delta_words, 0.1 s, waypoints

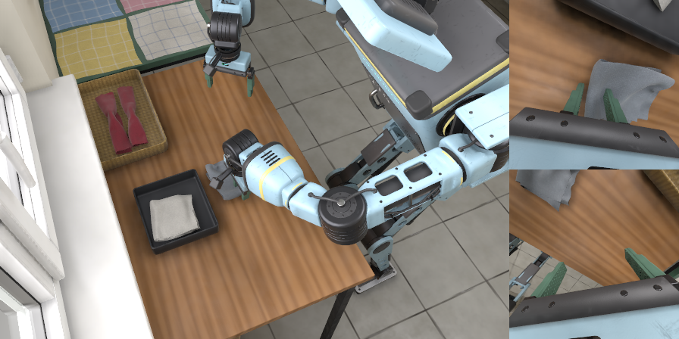R -67 991 959, 0 100 0, -95 1 30, 108. L -34 1134 710, -2 100 6, -49 -7 87, 37. Base. Camera 1148, 0 83 56, 100 0 0

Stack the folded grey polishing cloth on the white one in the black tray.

R left 1 tipaway 0 L down 3 ccw 1 close 6 B500501500
